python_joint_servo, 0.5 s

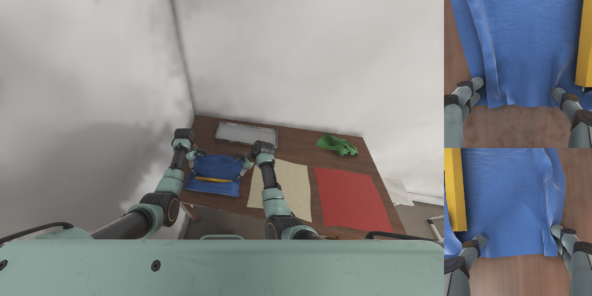R joints 12 -9 81 12 -87 12, 503 -92 821, 9 36 -93, 98 -20 2, 99, tips 0 -57 150, 12 56 151, -12 62 150. L joints 25 -9 65 -2 -91 -8, 539 143 818, -2 -10 -99, -98 20 0, 103, tips 0 59 148, 12 -57 149, -12 -64 147. Torso joints 808. Base. Head 0 55. Camera 123 0 1559, 57 0 -82, 0 -100 0
right.servo_j([0.207, -0.157, 1.411, 0.208, -1.514, 0.217])
right.gripper.move(0.099)
right.move_thumb(0.000, -0.057, 0.150)
right.move_index(0.012, 0.056, 0.151)
right.move_middle(-0.012, 0.062, 0.150)
left.servo_j([0.429, -0.149, 1.136, -0.035, -1.587, -0.134])
left.gripper.move(0.103)
left.move_thumb(0.000, 0.059, 0.148)
left.move_index(0.012, -0.057, 0.149)
left.move_middle(-0.012, -0.064, 0.147)
torso.move(0.808)
base.move(0.000, 0.000, 0.000)
head.move(0.001, 0.959)

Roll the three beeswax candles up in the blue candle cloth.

right.servo_j([0.217, -0.159, 1.394, 0.193, -1.510, 0.222])
right.gripper.move(0.072)
right.move_thumb(0.000, -0.042, 0.147)
right.move_index(0.012, 0.046, 0.148)
right.move_middle(-0.012, 0.046, 0.148)
left.servo_j([0.459, -0.146, 1.085, -0.030, -1.577, -0.129])
left.gripper.move(0.073)
left.move_thumb(0.000, 0.043, 0.147)
left.move_index(0.012, -0.046, 0.149)
left.move_middle(-0.012, -0.046, 0.148)
head.move(0.002, 0.959)
